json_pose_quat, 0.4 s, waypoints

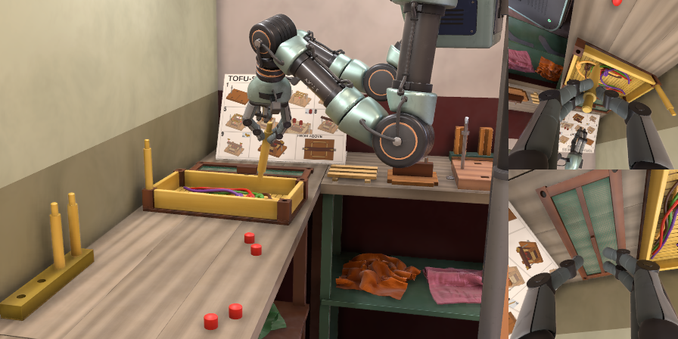R 572 -205 989, 17 0 -99, 0 100 0, 28, tips 0 -23 146, 12 22 147, -12 22 147. L 405 168 1016, 22 -36 -91, 86 52 0, 6, tips 0 11 144, 12 -8 145, -12 -15 146. Base. Camera -119 1343 1278, 41 -87 -26, -91 -42 0
{"right": {"position": [0.572, -0.205, 0.989], "rotation": [0.086, 0.001, 0.996, 0.000], "gripper": 0.028, "thumb": [0.000, -0.023, 0.146], "index": [0.012, 0.022, 0.147], "middle": [-0.012, 0.022, 0.147]}, "left": {"position": [0.405, 0.168, 1.016], "rotation": [0.188, 0.479, 0.851, -0.106], "gripper": 0.006, "thumb": [0.000, 0.011, 0.144], "index": [0.012, -0.008, 0.145], "middle": [-0.012, -0.015, 0.146]}, "base": [0.000, 0.000, 0.000]}

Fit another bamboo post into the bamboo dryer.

{"right": {"position": [0.567, -0.207, 0.991], "rotation": [0.089, 0.001, 0.996, 0.001]}, "left": {"position": [0.400, 0.166, 1.018], "rotation": [0.190, 0.479, 0.851, -0.105], "gripper": 0.000, "thumb": [0.000, -0.010, 0.133], "index": [0.012, 0.004, 0.140], "middle": [-0.012, 0.009, 0.134]}, "base": [-0.058, -0.008, -0.074]}
